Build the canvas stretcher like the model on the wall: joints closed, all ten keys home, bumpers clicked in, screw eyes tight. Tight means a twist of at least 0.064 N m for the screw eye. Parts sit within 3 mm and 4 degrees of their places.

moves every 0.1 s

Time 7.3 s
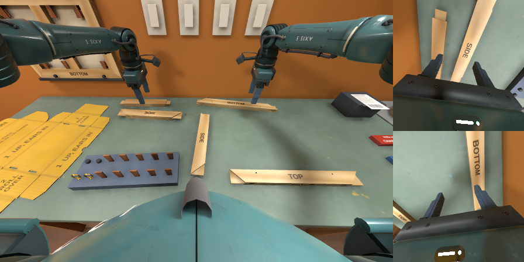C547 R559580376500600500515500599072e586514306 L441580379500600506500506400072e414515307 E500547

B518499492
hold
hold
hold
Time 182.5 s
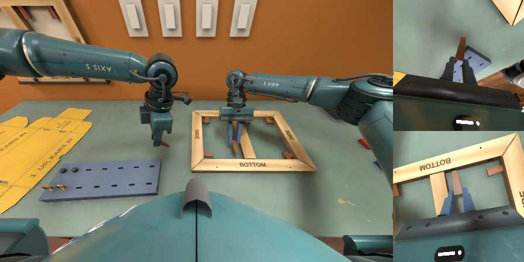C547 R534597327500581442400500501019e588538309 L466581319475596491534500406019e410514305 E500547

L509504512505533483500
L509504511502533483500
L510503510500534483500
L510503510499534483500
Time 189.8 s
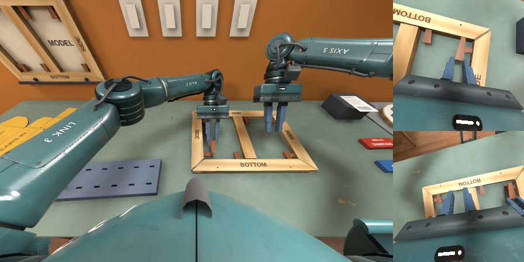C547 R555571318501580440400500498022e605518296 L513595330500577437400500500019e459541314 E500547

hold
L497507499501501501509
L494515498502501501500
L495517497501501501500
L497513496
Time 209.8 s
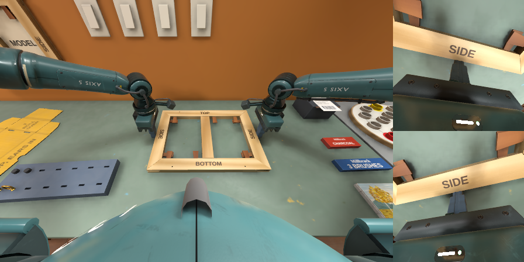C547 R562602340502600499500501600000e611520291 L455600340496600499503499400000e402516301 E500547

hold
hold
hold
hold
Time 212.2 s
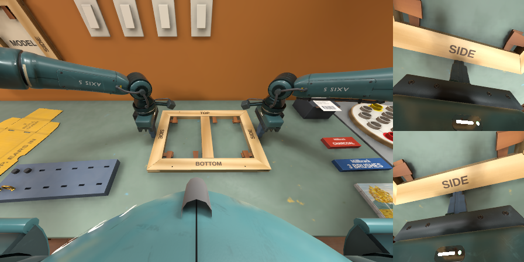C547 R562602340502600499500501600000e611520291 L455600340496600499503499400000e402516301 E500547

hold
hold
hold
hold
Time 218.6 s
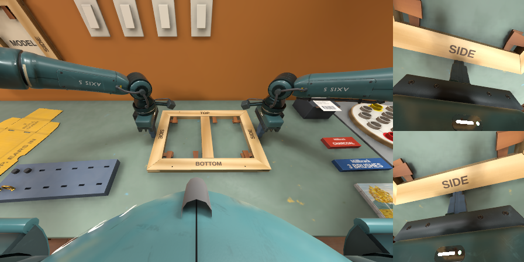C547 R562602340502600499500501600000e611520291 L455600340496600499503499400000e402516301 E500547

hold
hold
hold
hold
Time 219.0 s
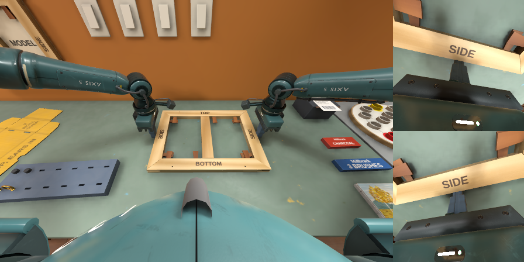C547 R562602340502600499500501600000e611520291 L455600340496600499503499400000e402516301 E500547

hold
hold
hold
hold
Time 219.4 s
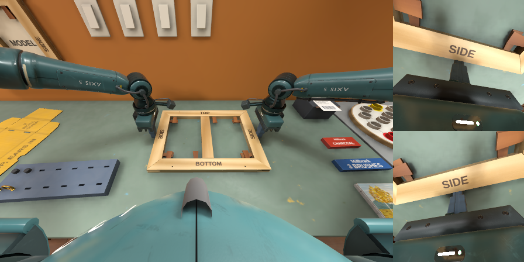C547 R562602340502600499500501600000e611520291 L455600340496600499503499400000e402516301 E500547

hold
hold
hold
hold
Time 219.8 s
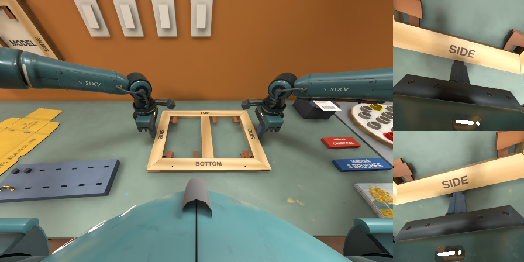C547 R562602340502600499500501600000e611520291 L455600340496600499503499400000e402516301 E500547

hold
hold
hold
hold
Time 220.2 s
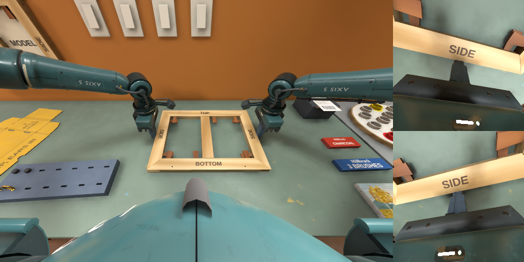C547 R562602340502600499500501600000e611520291 L455600340496600499503499400000e402516301 E500547

hold
hold
hold
hold
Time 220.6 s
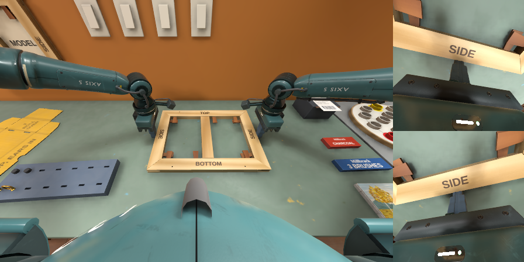C547 R562602340502600499500501600000e611520291 L455600340496600499503499400000e402516301 E500547

hold
hold
hold
hold
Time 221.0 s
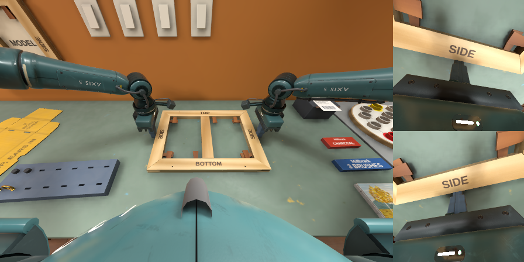C547 R562602340502600499500501600000e611520291 L455600340496600499503499400000e402516301 E500547

hold
hold
hold
hold
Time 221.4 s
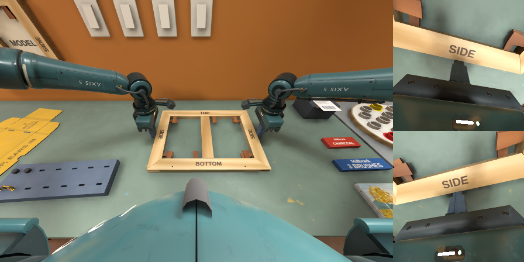C547 R562602340502600499500501600000e611520291 L455600340496600499503499400000e402516301 E500547

hold
hold
hold
hold
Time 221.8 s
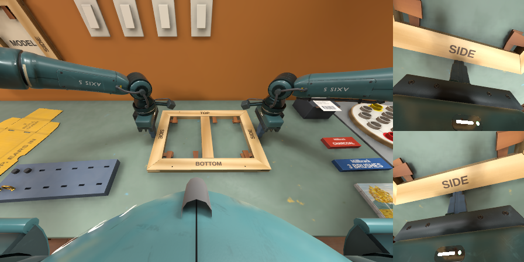C547 R562602340502600499500501600000e611520291 L455600340496600499503499400000e402516301 E500547

hold
hold
hold
hold
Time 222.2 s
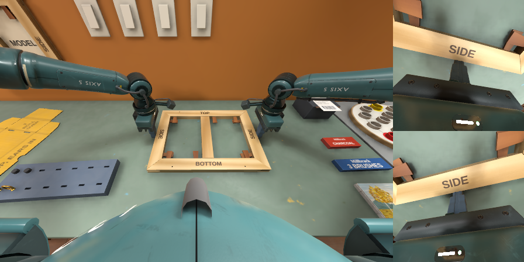C547 R562602340502600499500501600000e611520291 L455600340496600499503499400000e402516301 E500547

hold
hold
hold
hold
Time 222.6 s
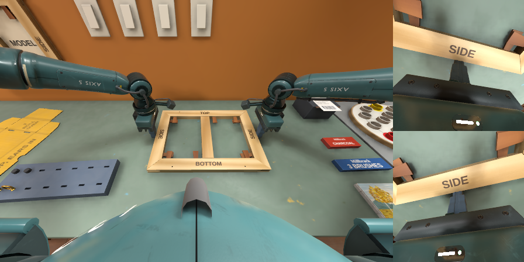C547 R562602340502600499500501600000e611520291 L455600340496600499503499400000e402516301 E500547

hold
hold
hold
hold
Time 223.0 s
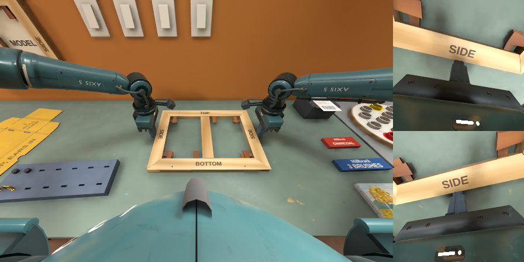C547 R562602340502600499500501600000e611520291 L455600340496600499503499400000e402516301 E500547

hold
hold
hold
hold
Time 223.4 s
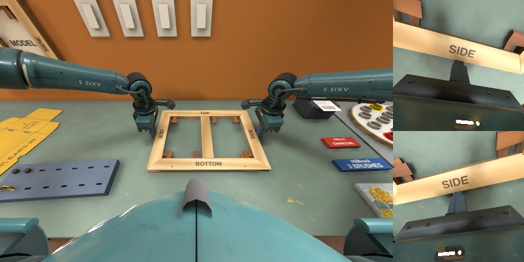C547 R562602340502600499500501600000e611520291 L455600340496600499503499400000e402516301 E500547

hold
hold
hold
hold
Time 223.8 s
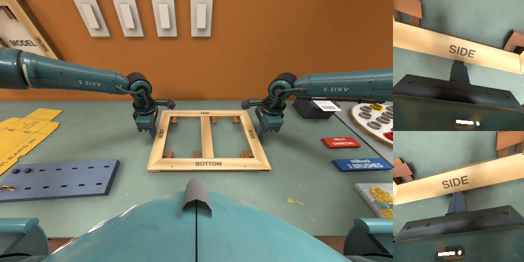C547 R562602340502600499500501600000e611520291 L455600340496600499503499400000e402516301 E500547

hold
hold
hold
hold
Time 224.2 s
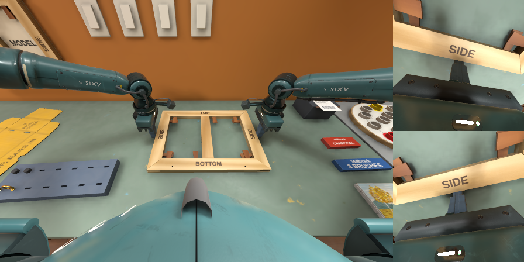C547 R562602340502600499500501600000e611520291 L455600340496600499503499400000e402516301 E500547

hold
hold
hold
hold
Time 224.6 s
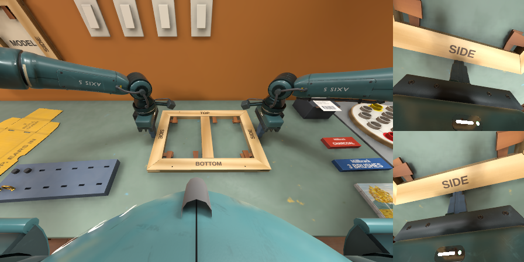C547 R562602340502600499500501600000e611520291 L455600340496600499503499400000e402516301 E500547

hold
hold
hold
hold
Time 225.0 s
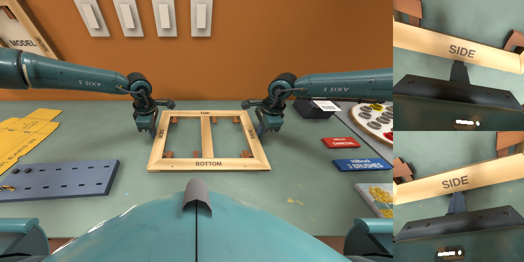C547 R562602340502600499500501600000e611520291 L455600340496600499503499400000e402516301 E500547

hold
hold
hold
hold
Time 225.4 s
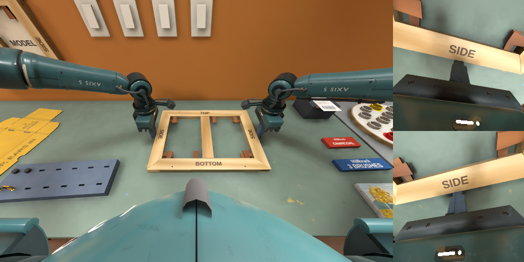C547 R562602340502600499500501600000e611520291 L455600340496600499503499400000e402516301 E500547

hold
hold
hold
hold
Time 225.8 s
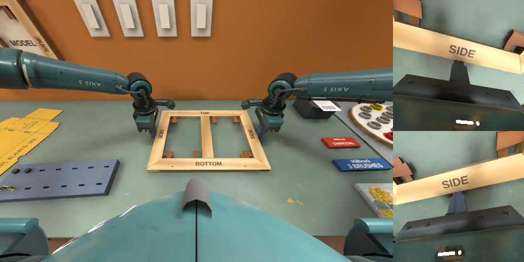C547 R562602340502600499500501600000e611520291 L455600340496600499503499400000e402516301 E500547

hold
hold
hold
hold
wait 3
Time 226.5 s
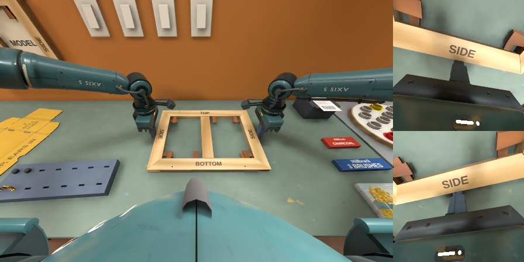C547 R562602340502600499500501600000e611520291 L455600340496600499503499400000e402516301 E500547

hold
hold
hold
hold
hold
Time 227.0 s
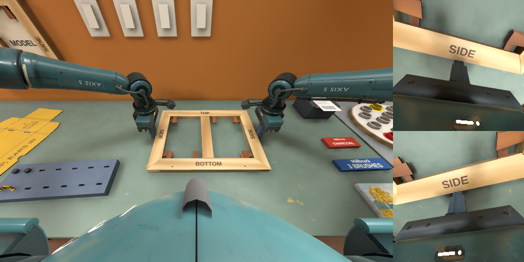C547 R562602340502600499500501600000e611520291 L455600340496600499503499400000e402516301 E500547

hold
hold
hold
hold
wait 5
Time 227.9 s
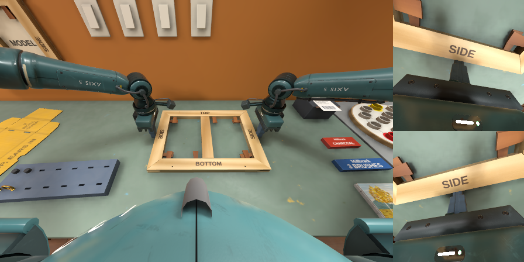C547 R562602340502600499500501600000e611520291 L455600340496600499503499400000e402516301 E500547

hold
hold
hold
hold
hold
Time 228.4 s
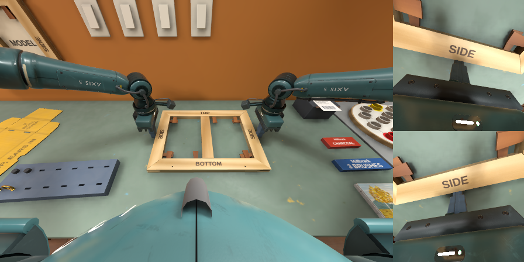C547 R562602340502600499500501600000e611520291 L455600340496600499503499400000e402516301 E500547

hold
R497500500e500497499 L503500500
R502499500 L498499500
R506496499 L494496500
R508491500 L492491499
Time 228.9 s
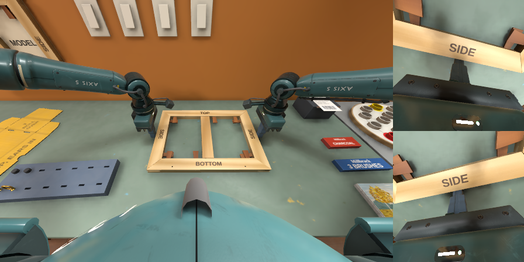C547 R563601340500600499499501600000e612520289 L454600340498600499502499400000e400516300 E500547

R502481502 L497480497
R494474507501500500500 L506473493
R478479519503500500500 L522479482500501500500e509484500
R464490530505500500500 L537491470e518485506
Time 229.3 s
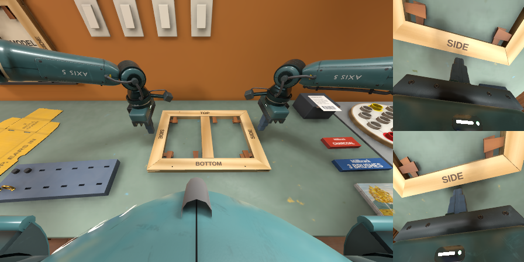C547 R560593344499600501499499600000e611517291 L457591337499600500502500400000e400512298 E500547

R454498538506500500500 L546499462e525488511
R451500540507500500500 L549500460499500499500e529490513
R450499541507500500500 L550499459e533490513
R450500541507500500500 L550499459e538491513
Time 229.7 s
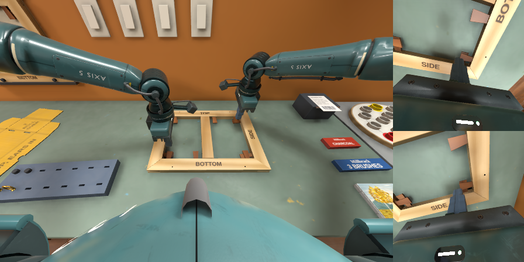C547 R541592360500600510499490600000e593516304 L477591321499600500502500400000e412507303 E500547

R450500541507500500500 L550500459499501499500e542492512
R450499541507500500500 L550500459
R452499540507500500500 L548500460
R455500538507500500500 L545499462500500498500
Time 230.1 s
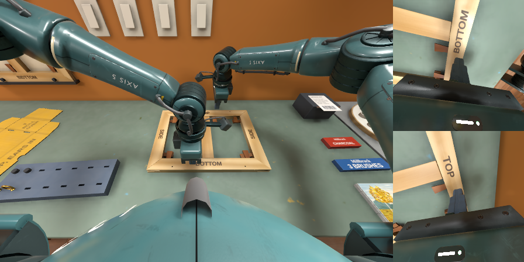C547 R520592376500598518499482598000e570520313 L498590304499600500501500400000e431503307 E500547

R464500530506500500500 L535500470
R475500521504500500500 L525500479499500499500
R488499512503500500500 L513500490
hold
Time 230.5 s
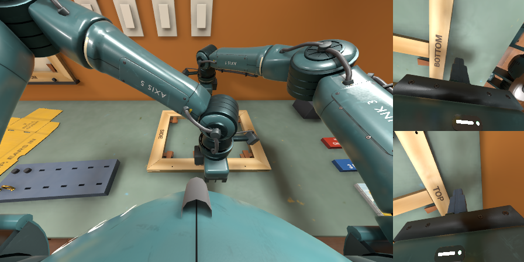C547 R508592385500597524499476597000e555525315 L509590295500600499501499400000e443503308 E500547

L500500500
hold
hold
hold
R500509499 L500509504501500501500
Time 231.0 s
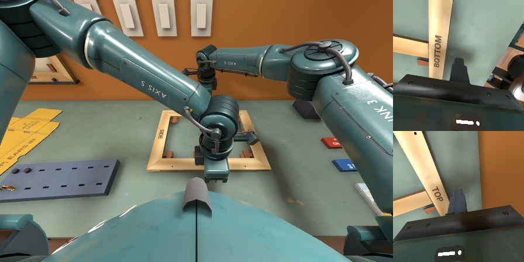C547 R508592386500597525499475597000e556525315 L509590295501600499501499400000e443503308 E500547

R500519497499500500500 L500519508502500502500
R501524495 L499524510502500502500
R501521494499500500500 L499522510502500502500
R500513493 L500514509
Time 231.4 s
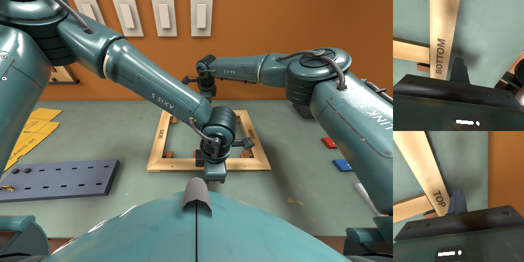C547 R509600384500597523499477597000e556529315 L509599298498600502501502400000e447507310 E500547

R500506492 L500506509
R500501492 L500501509e499499500
R500499492 L500500508
R500499495 L500500505
